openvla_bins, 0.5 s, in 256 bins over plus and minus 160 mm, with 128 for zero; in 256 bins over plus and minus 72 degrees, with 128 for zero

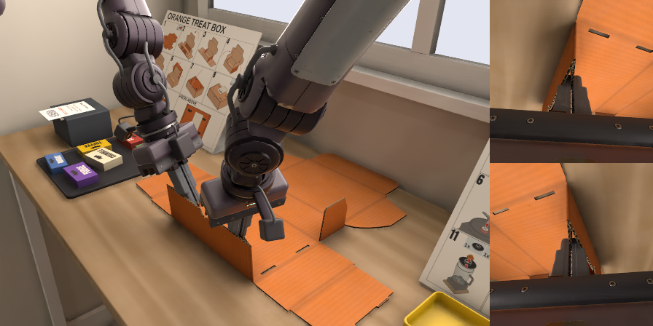R -12 102 674, -11 62 77, -91 26 -33, 2. L -92 61 759, 36 89 28, 56 -45 70, 2. Base. Camera 471, 0 -88 -47

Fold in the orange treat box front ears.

162 126 127 132 201 171 0 133 111 157 123 55 86 0 128 128 128
